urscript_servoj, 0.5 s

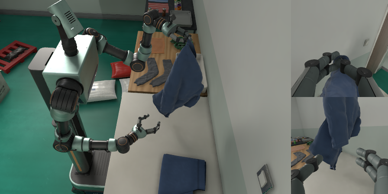R joints -19 4 112 91 -48 4, 464 -77 270, 65 76 -1, 76 -65 0, 70, tips 0 -44 145, 12 43 146, -12 43 147. L joints 55 1 117 35 -95 86, 615 111 701, 81 -56 -20, -57 -82 0, 0, tips 0 -2 144, 12 -8 149, -12 -8 142. Torso joints 832. Base. Camera 462 -852 1336, -4 67 -74, 100 7 1
servoj([-0.3320, 0.0763, 1.9520, 1.5844, -0.8408, 0.0738]) # right
rq_move(114) # right
set_thumb([0.000, -0.044, 0.145]) # right
set_index([0.012, 0.043, 0.146]) # right
set_middle([-0.012, 0.043, 0.147]) # right
servoj([0.9586, 0.0183, 2.0423, 0.6105, -1.6515, 1.4975]) # left
rq_move(255) # left
set_thumb([0.000, -0.002, 0.144]) # left
set_index([0.012, -0.008, 0.149]) # left
set_middle([-0.012, -0.008, 0.142]) # left
set_torso([0.832])
set_base([0.000, 0.000, 0.0000])

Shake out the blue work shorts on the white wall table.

servoj([-0.3244, 0.0478, 1.9466, 1.5607, -0.8378, 0.0679]) # right
rq_move(113) # right
servoj([0.9588, -0.0377, 2.0413, 0.5577, -1.6637, 1.4767]) # left
set_thumb([0.000, -0.027, 0.125]) # left
set_index([0.012, 0.024, 0.131]) # left
set_middle([-0.012, -0.001, 0.139]) # left
set_base([0.000, 0.000, -0.0001])
